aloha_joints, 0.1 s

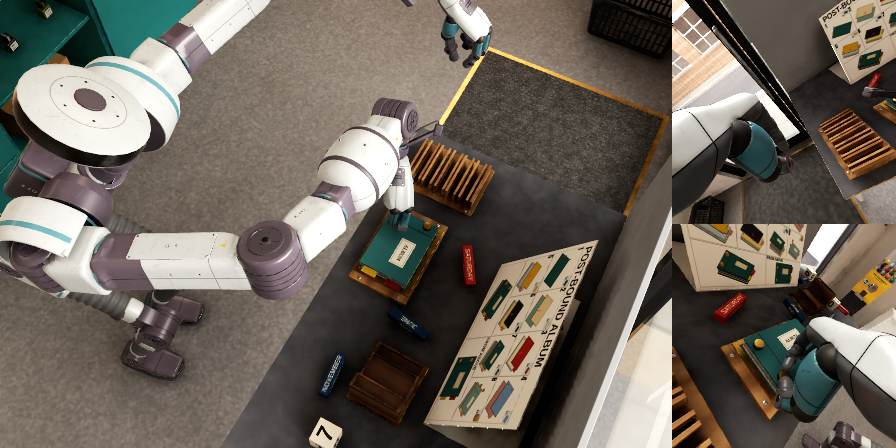R joints 139 -3 -101 75 88 -115 150, 755 158 908, 0 1 -100, 21 -98 -1, 3, tips 24 40 133, 27 72 136, 9 54 86. L joints -40 116 103 82 91 -80 5, 819 477 1124, -1 -1 -100, -97 26 0, 2, tips 21 -41 153, 24 -74 155, 9 -54 92. Torso joints 276. Base. Camera 845 -683 2372, -14 47 -87, 97 25 -1
[-0.692, 2.020, 1.798, 1.439, 1.582, -1.388, 0.081, 0.02, 0.021, -0.041, 0.153, 0.024, -0.074, 0.155, 0.009, -0.054, 0.092, 2.427, -0.054, -1.767, 1.302, 1.539, -2.002, 2.626, 0.02, 0.024, 0.040, 0.133, 0.027, 0.072, 0.136, 0.009, 0.054, 0.086, 0.276, 0.000, 0.000, 0.000]

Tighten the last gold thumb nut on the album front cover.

[-0.688, 2.019, 1.788, 1.440, 1.585, -1.382, 0.081, 0.02, 0.022, -0.041, 0.153, 0.024, -0.074, 0.155, 0.009, -0.054, 0.093, 2.459, -0.109, -1.839, 1.189, 1.706, -2.011, 2.779, 0.00, 0.025, 0.044, 0.132, 0.028, 0.065, 0.133, 0.009, 0.054, 0.084, 0.277, 0.000, 0.000, 0.000]
